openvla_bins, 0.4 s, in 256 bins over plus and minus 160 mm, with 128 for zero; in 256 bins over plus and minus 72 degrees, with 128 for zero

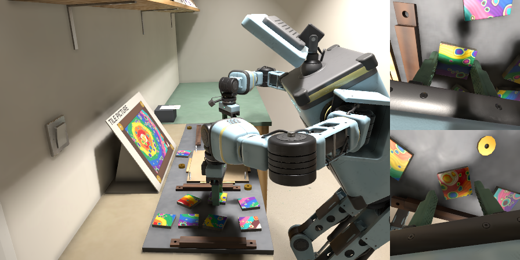R 163 -9 1519, 5 94 34, -44 -28 85, 63. L 71 207 1000, 5 94 33, -22 33 -92, 54. Base. Camera 558, -5 -94 -33

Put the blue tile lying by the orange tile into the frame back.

128 128 128 128 128 128 147 130 94 127 127 108 121 102 128 128 128
